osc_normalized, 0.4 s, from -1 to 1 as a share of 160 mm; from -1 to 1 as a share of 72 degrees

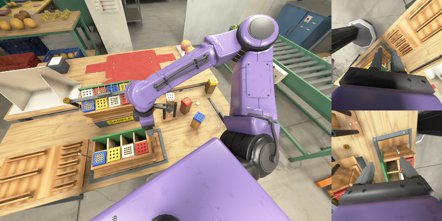R 340 -85 210, 0 1 -100, -95 31 0, 72. L 310 383 322, 0 0 -100, 94 35 0, 26. Base. Head -31 57. Camera 111 -36 665, 47 -28 -83, -51 -86 0

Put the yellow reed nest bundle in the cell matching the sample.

[0.138, -0.583, 0.005, 0.002, 0.003, -0.016, -0.52, 0.000, 0.000, 0.000, 0.000, 0.000, 0.000, 0.45, 0.000, 0.000, 0.000, 0.000, 0.000]
